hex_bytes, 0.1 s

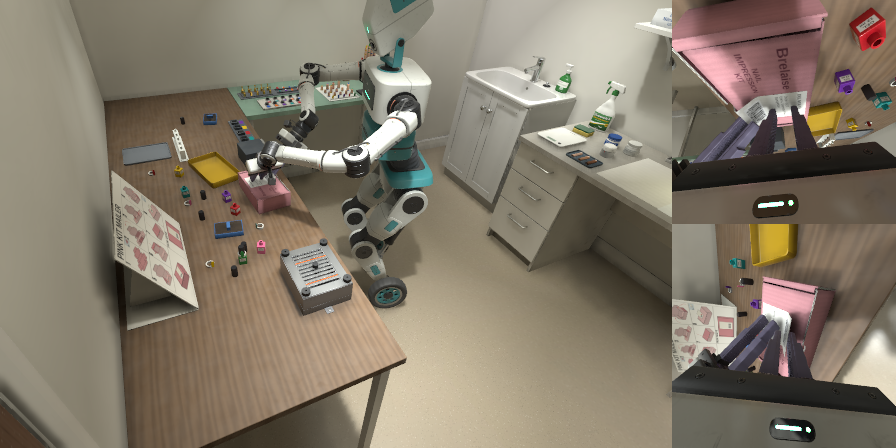R -214 861 1354, -55 70 -45, 61 71 36, 13. L -270 871 1323, -33 76 56, -86 0 -51, 26. Base. Camera 953, 3 64 77, 100 -5 0

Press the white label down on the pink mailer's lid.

8087FA7F8800800800D8E800800800800800800CA2800800800
